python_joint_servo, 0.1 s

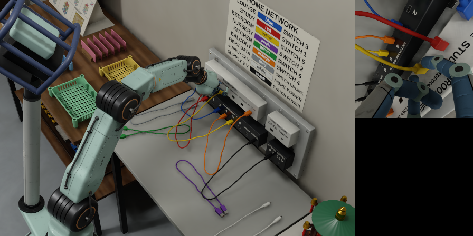R joints -18 18 80 -23 36 29, 658 153 228, 61 1 -79, 79 1 61, 32, tips 0 28 102, 19 10 146, -19 11 147. Torso joints 114. Base. Camera -269 -919 1465, 40 59 -70, 83 -56 1
arm.servo_j([-0.306, 0.315, 1.388, -0.396, 0.622, 0.514])
arm.gripper.move(0.032)
arm.move_thumb(0.000, 0.028, 0.102)
arm.move_index(0.019, 0.010, 0.146)
arm.move_middle(-0.019, 0.011, 0.147)
torso.move(0.114)
base.move(0.000, 0.000, 0.000)

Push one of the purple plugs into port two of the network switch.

arm.servo_j([-0.307, 0.244, 1.440, -0.402, 0.645, 0.530])
arm.gripper.move(0.031)
arm.move_index(0.018, 0.010, 0.146)
